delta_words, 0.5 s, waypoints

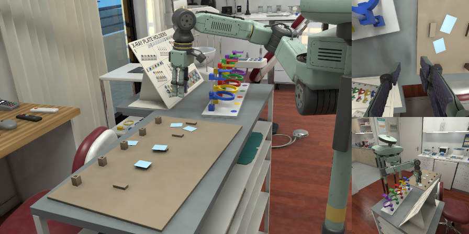R -5 359 1179, -10 100 2, -47 -3 -88, 39. Base. Camera 468, -3 37 93, 100 7 0

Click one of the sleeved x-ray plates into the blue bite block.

R left 29 down 33 near 85 tipnear 1 ccw 22 tipleft 1 B500500500
